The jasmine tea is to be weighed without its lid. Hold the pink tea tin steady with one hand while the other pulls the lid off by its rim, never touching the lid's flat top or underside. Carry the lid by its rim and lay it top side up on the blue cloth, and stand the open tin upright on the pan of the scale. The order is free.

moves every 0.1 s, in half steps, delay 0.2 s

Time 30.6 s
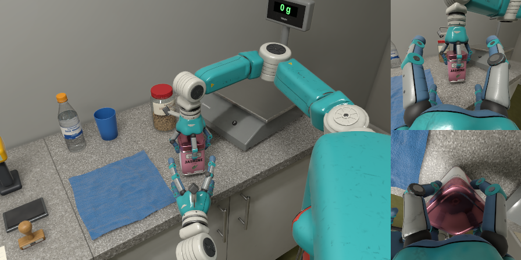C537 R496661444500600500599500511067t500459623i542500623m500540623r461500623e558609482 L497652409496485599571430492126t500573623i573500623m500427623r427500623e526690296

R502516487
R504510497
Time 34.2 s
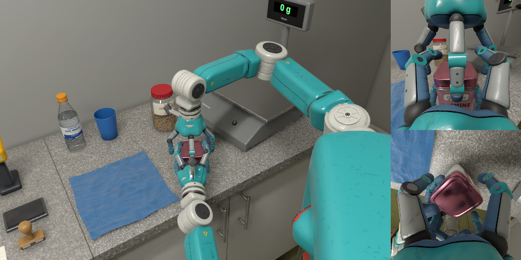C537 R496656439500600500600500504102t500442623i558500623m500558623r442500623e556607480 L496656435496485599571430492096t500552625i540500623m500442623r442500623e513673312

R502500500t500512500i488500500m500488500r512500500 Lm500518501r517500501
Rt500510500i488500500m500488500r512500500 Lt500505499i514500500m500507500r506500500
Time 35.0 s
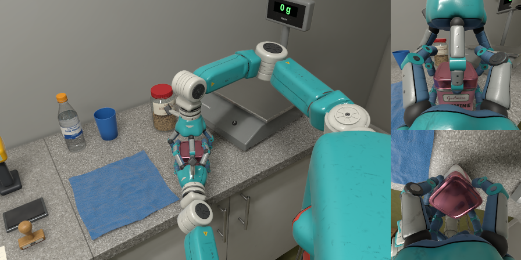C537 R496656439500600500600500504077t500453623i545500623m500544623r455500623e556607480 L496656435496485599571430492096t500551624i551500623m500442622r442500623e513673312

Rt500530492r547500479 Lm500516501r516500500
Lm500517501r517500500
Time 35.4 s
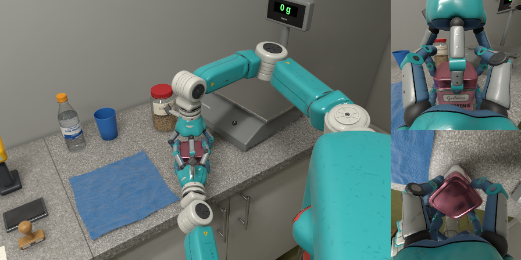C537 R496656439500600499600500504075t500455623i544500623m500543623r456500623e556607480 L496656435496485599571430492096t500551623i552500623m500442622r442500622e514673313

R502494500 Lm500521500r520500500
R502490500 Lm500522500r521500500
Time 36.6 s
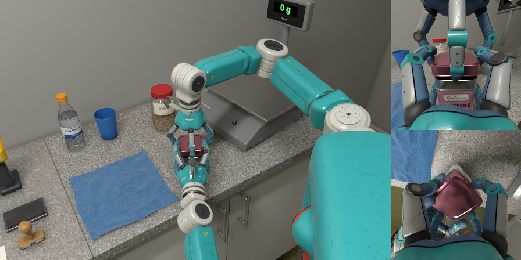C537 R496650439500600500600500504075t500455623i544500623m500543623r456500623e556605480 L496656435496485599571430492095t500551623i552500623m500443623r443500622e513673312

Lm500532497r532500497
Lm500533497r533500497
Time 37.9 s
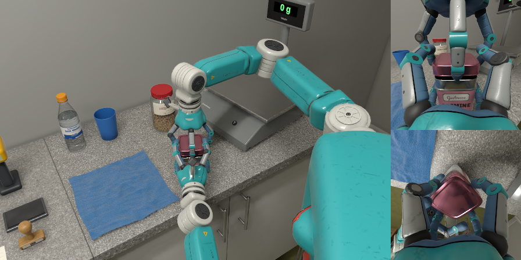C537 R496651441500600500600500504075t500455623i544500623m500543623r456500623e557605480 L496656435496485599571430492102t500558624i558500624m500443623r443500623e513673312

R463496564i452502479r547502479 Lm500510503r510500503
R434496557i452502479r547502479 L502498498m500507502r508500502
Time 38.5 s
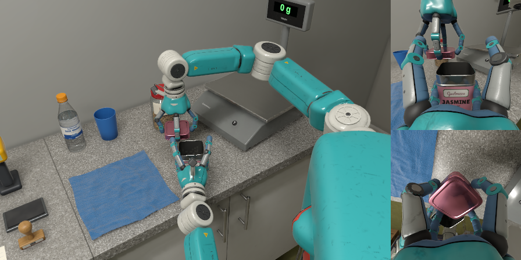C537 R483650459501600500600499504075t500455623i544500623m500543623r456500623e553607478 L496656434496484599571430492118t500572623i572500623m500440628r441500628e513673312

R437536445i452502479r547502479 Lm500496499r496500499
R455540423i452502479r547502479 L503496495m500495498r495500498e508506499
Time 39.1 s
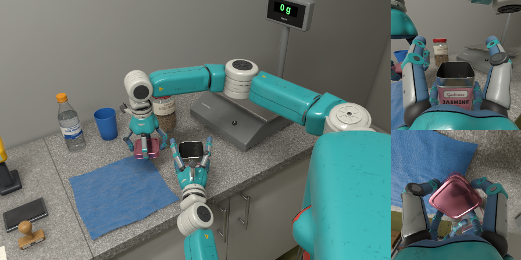C537 R462661446501600500600499504075t500455623i544500623m500543623r456500623e532613463 L497655433496484599571430492123t500572623i572500623m500435626r435500626e513674310

R479544431i452503479r547503479 L504488446
R487542452i452503479r547503479 L504484436
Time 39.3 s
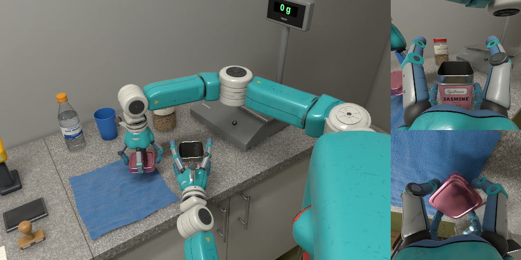C537 R459667436500600500600500504075t500455623i544500623m500543623r456500623e528616458 L497655430496485599571430492126t500572623i572500623m500430624r431500624e514676309

R493536475i452503479r547503479 L506480426
R499530492i452503479r547503479 L505474418
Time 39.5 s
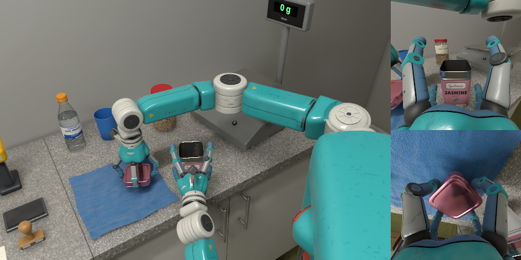C537 R456672428500600500600500504075t500455623i544500623m500543623r456500623e524618453 L497654425496485599571430492126t500572623i572500623m500429623r429500623e516680305

R502526500i452503479r547503479 L504468414
R502520500i452503479r547503479 L506466411
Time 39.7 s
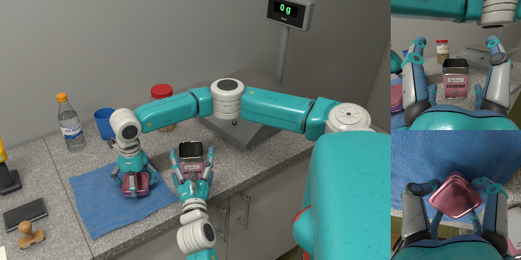C537 R455677425500600500600500504075t500455623i544500623m500543623r456500623e523621450 L497652415496485599571430492126t500572623i572500623m500428623r429500623e520686296

R502510500i452503479r547503479 L506468413
Ri452503479r547503479 L505470418
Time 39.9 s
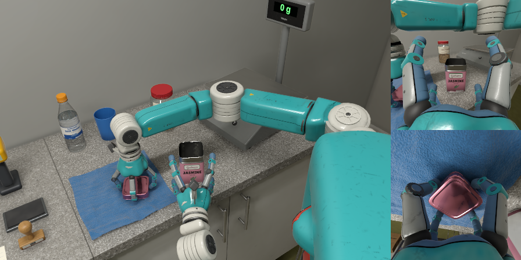C537 R455680425500600500600500504075t500455623i544500623m500543623r456500623e523623450 L498649405496485599571430492126t500572623i572500623m500428623r429500623e522689290

Rt500534489i448500474m500449474r551500474 L504476436
Rt500536488r551500475 L504482456
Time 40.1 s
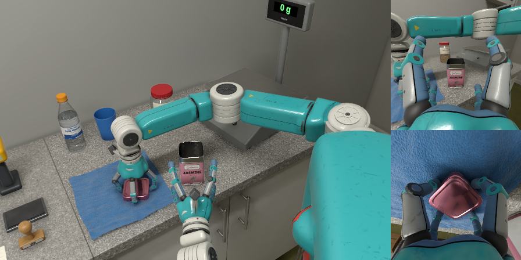C537 R455681425500600500600500504075t500455623i544500623m500543623r456500623e523623450 L498647398496485599571430492126t500572623i572500623m500428623r429500623e522690287

L505490481
hold
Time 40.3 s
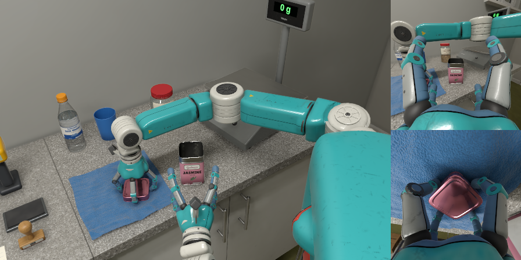C537 R455681425500600500600500504075t500455623i544500623m500543623r456500623e523623450 L498644391496485599571430492126t500572623i572500623m500428623r429500623e522691282

L502498500
hold
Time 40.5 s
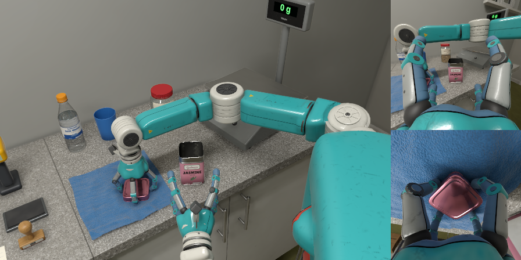C537 R455681425500600500600500504075t500455623i544500623m500543623r456500623e523623450 L498643388496485599571430492126t500572623i572500623m500428623r429500623e522691280

Rt500535489i449500476m500450476r550500476
R502496500t500523495i462500488m500463488r537500488
R502494500t500502500i491500500m500493500r508500500
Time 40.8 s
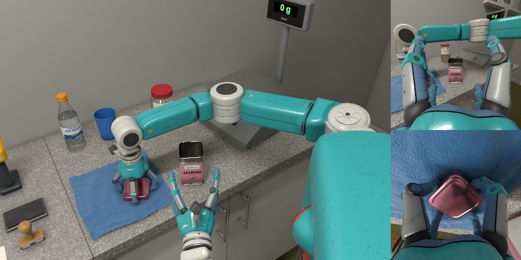C537 R455681425500600500600500504075t500455623i544500623m500543623r456500623e523623450 L499643388496485599571430492126t500572623i572500623m500428623r429500623e523691280

R502492498t500489501i511500501m500513501r488500501
R500492498t500487500i514500500m500516500r485500500
R500492500t500487499i515500499m500517499r484500499
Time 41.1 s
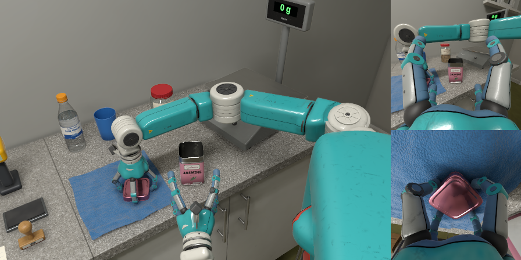C537 R455681425500600500600500504077t500453623i545500623m500544623r455500623e523623450 L498643388496485599571430492126t500572623i572500623m500428623r429500623e522691280

R502488500t500494499i508500499m500509499r491500499
R502476500t500499500i502500500m500502500r498500500
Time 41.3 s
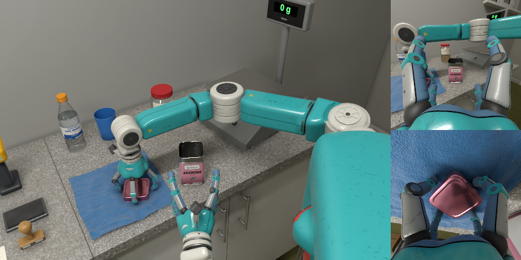C537 R455680425500600500600500504096t500445624i554500624m500554624r446500624e523623450 L498643388496485599571430492126t500572623i572500623m500428623r429500623e522691280

R504460499i499500500m500499500r501500500
R509436502500500502500
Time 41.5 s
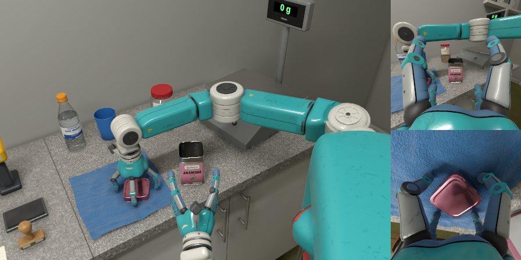C537 R455679425500600500600500504105t500441623i559500623m500559623r441500623e523622450 L498643388496485599571430492126t500572623i572500623m500428623r429500623e522691280

R515418505501500504500t500501500m500499500
R526406507501500506500
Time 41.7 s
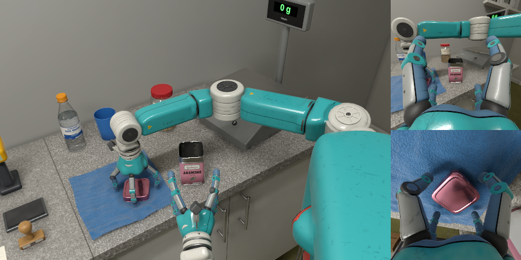C537 R455676425500600500600500504104t500441623i558500623m500559623r441500623e523620451 L498643388496485599571430492126t500572623i572500623m500428623r429500623e522691280

R534402510501500508500
R543402512504500509500
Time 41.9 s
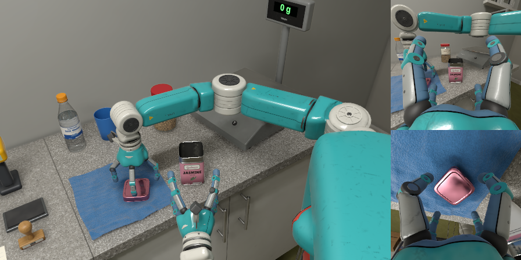C537 R456667426499600500600501504103t500442623i558500623m500558623r442500623e524616453 L498643388496485599571430492126t500572623i572500623m500428623r429500623e522691280

R554408514504500511500
R567418520505500515500
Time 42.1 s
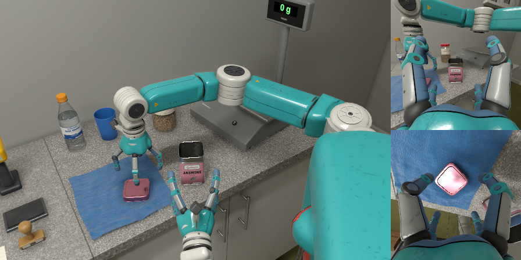C537 R459657427495600501600504504103t500442623i558500623m500558623r442500623e528611457 L498643388496485599571430492126t500572623i572500623m500428623r429500623e522691280

R580434526505500517500
R591456528504500520500
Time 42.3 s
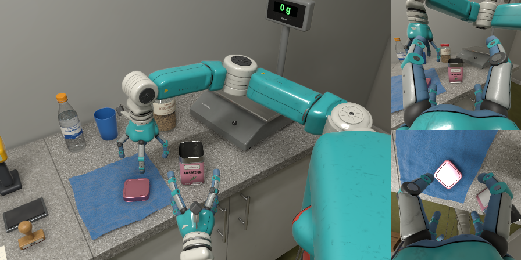C537 R465647428491600503600509505103t500442623i558500623m500558623r442500623e532606462 L498643388496485599571430492126t500572623i572500623m500428623r429500623e522691280

R597476528506500521500
R597486528506500521500e605482558
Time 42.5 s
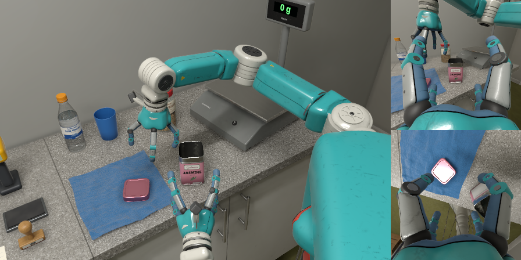C537 R473640431484599505599516505103t500442623i558500623m500558623r442500623e540602469 L498643388496485599571430492126t500572623i572500623m500428623r429500623e522691280

R586492524506500519500
R565494518505500513500
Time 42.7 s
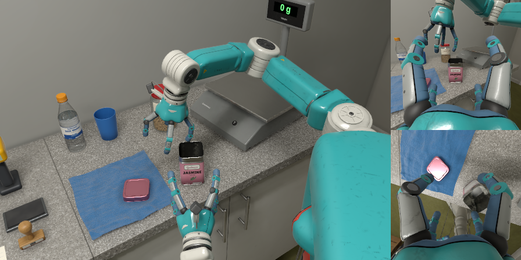C537 R483637435476597507597524505103t500442623i558500623m500558623r442500623e551601476 L499643388496485599571430492126t500572623i572500623m500428623r429500623e522691280

R539496511501500508500
R517498505
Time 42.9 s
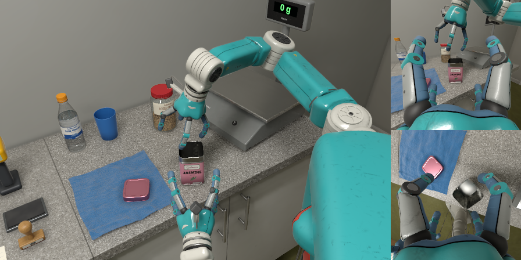C537 R492636438468594509595532505103t500442623i558500623m500558623r442500623e562599481 L499643388496485599571430492126t500572623i572500623m500428623r429500623e522691280

R506498501
hold
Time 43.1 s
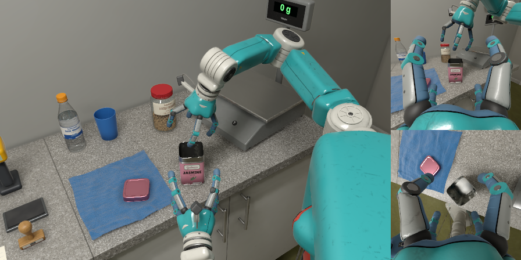C537 R496636439464593510593535506103t500442623i558500623m500558623r442500623e567598483 L499643388496485599571430492126t500572623i572500623m500428623r429500623e522691280

hold
hold
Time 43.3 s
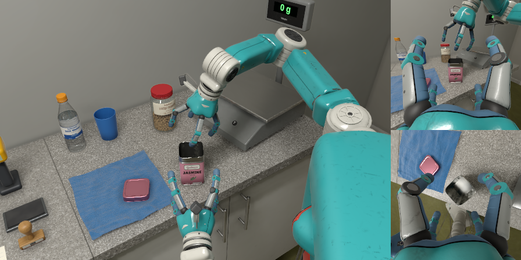C537 R497636439464593510593535505103t500442623i558500623m500558623r442500623e568598483 L499643388496485599571430492126t500572623i572500623m500428623r429500623e522691280

hold
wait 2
R500512500t500501500
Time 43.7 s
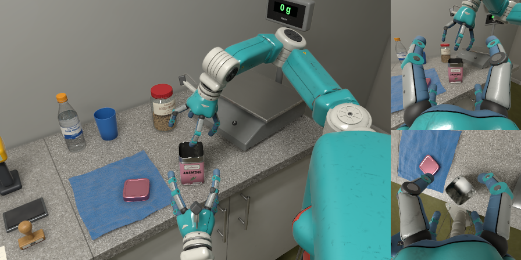C537 R497636439464593510593535506103t500442623i558500623m500558623r442500623e568598483 L499643388496485599571430492126t500572623i572500623m500428623r429500623e522691280

R498528500500502502500t500506501i490500501m500490501r510500501
R498548500498504502500t500502500i498500500m500497500r503500500
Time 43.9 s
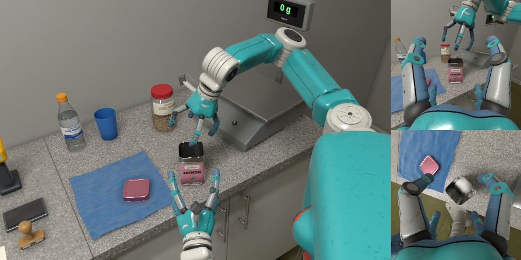C537 R497637439464593510593535505102t500443623i558500623m500558623r442500623e568599483 L499643388496485599571430492126t500572623i572500623m500428623r429500623e523691280

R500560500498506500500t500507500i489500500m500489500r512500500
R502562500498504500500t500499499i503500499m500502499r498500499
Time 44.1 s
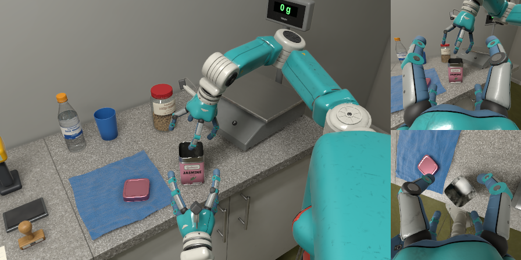C537 R496642439464593510593536504094t500446624i553500624m500553624r447500624e568601484 L499643388496485599571430492126t500572623i572500623m500428623r429500623e522691280

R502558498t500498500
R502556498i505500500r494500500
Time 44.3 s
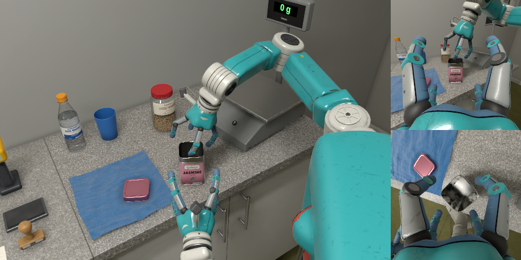C537 R496647439464593511593536502090t500448623i551500624m500551624r450500623e568602484 L499643388496485599571430492126t500572623i572500623m500428623r429500623e522691280

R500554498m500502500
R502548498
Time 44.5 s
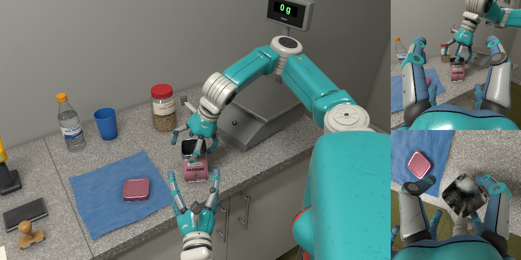C537 R496654439464593510593536502096t500445623i554500623m500555623r447500623e567605485 L499643388496485599571430492126t500572623i572500623m500428623r429500623e522691280

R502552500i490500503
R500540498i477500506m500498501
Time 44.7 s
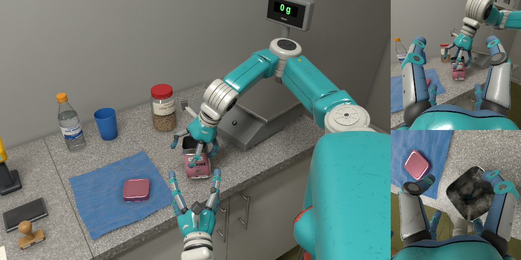C537 R496657439463592513593537503100t500444623i570500619m500557623r445500623e567607485 L499643388496484599571430492126t500572623i572500623m500428623r429500623e522691280

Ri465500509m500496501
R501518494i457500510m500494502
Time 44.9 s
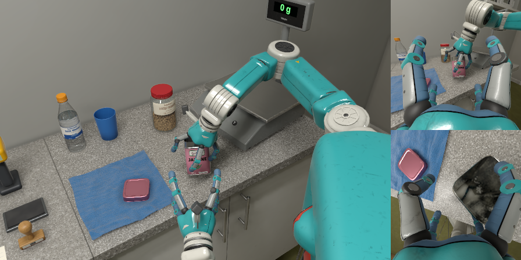C537 R496661440463592515593537503102t500444623i584500614m500560622r444500623e566609485 L499643388496485599571430492126t500572623i572500623m500428623r429500623e523691280

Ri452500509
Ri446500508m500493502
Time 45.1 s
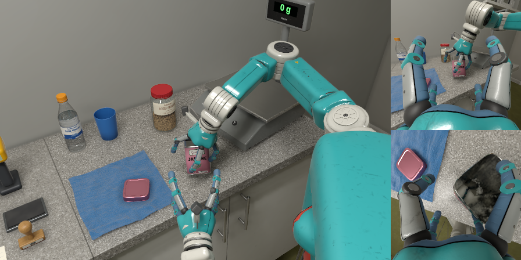C537 R496661440463592516593537504102t500444623i584500614m500560623r444500623e566609485 L499643388496485599571430492126t500572623i572500623m500428623r429500623e522691280

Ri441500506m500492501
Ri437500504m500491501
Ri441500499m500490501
